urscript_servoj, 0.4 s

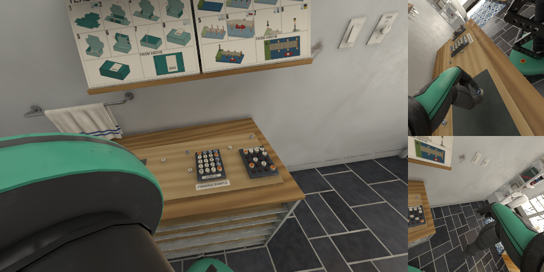R joints 130 29 -71 89 -96 106 -122, 482 -73 1281, 0 0 -100, 100 0 0, 96, tips 15 -12 123, 21 106 124, 4 106 125, -13 107 122, -28 104 102. L joints -45 19 81 101 94 -103 -90, 53 565 826, -1 1 -100, -79 62 1, 5, tips 15 -33 124, 15 -61 126, 7 -44 67, -10 -41 60, -21 -40 54. Torso joints 224. Base. Head 43 34. Camera 129 60 1283, 51 56 -65, 67 -73 -10
servoj([2.2628, 0.5094, -1.2317, 1.5494, -1.6711, 1.8565, -2.1311]) # right
rq_move(0) # right
set_thumb([0.015, -0.012, 0.123]) # right
set_index([0.021, 0.106, 0.124]) # right
set_middle([0.004, 0.106, 0.125]) # right
set_ring([-0.013, 0.107, 0.122]) # right
set_little([-0.028, 0.104, 0.102]) # right
servoj([-0.7883, 0.3347, 1.4192, 1.7674, 1.6388, -1.7962, -1.5765]) # left
rq_move(241) # left
set_thumb([0.015, -0.033, 0.124]) # left
set_index([0.015, -0.061, 0.126]) # left
set_middle([0.007, -0.044, 0.067]) # left
set_ring([-0.010, -0.041, 0.060]) # left
set_little([-0.021, -0.040, 0.054]) # left
set_torso([0.224])
set_base([0.000, 0.000, 0.0000])
set_head([0.7498, 0.6008])

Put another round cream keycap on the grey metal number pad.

servoj([-0.6693, 0.3726, 1.1670, 2.0809, 1.5605, -1.6855, -1.2902]) # left
rq_move(255) # left
set_thumb([0.017, -0.043, 0.121]) # left
set_index([0.017, -0.050, 0.122]) # left
set_middle([0.007, -0.045, 0.063]) # left
set_ring([-0.010, -0.042, 0.056]) # left
set_little([-0.021, -0.042, 0.051]) # left
set_base([0.000, 0.000, -0.0001])
